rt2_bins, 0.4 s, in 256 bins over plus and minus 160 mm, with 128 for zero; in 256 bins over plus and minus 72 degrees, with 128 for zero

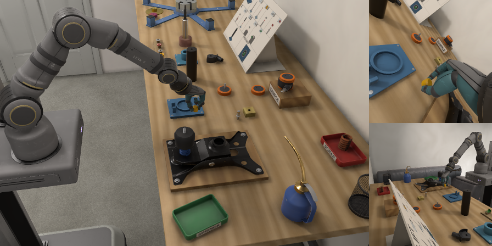R 581 143 76, 0 0 -100, 96 27 0, 6, tips 13 26 104, 13 52 105, 6 37 55. Base. Camera 396 -820 817, 11 76 -64, 99 -15 -1

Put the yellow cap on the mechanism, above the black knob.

0 119 102 189 128 128 122 255 128 128 128 128 128 128 128 128 127 128 128 128
